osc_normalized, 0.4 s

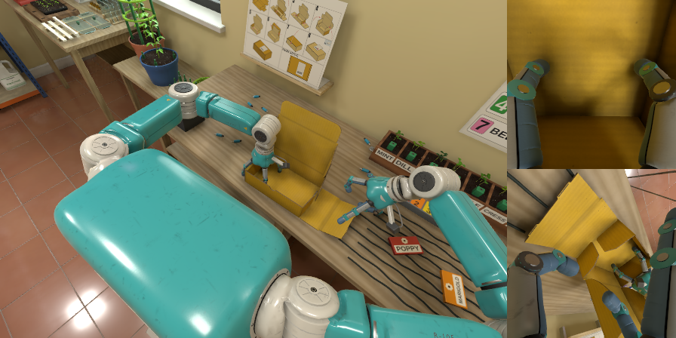R 415 -257 143, 3 53 -85, 3 85 53, 39, tips 0 -27 111, 93 0 111, 0 26 111, -96 0 108. L 419 50 15, 1 2 -100, -72 -69 -2, 118, tips 0 66 123, 66 0 123, 0 -65 124, -66 0 124. Base. Camera -51 -229 733, 51 34 -79, 59 -81 3

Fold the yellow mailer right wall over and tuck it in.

[0.002, -0.004, -0.075, 0.000, 0.000, 0.000, 0.37, 0.000, 0.000, 0.000, 0.000, 0.000, 0.000, 0.000, 0.000, 0.000, 0.000, 0.000, 0.000, 0.000, 0.000, 0.000, 0.000, 0.000, 0.000, -0.85, 0.000, 0.000, 0.000, 0.000, 0.000, 0.000, 0.000, -0.008, 0.000, 0.001, 0.000, -0.007, 0.000, 0.000, 0.000]
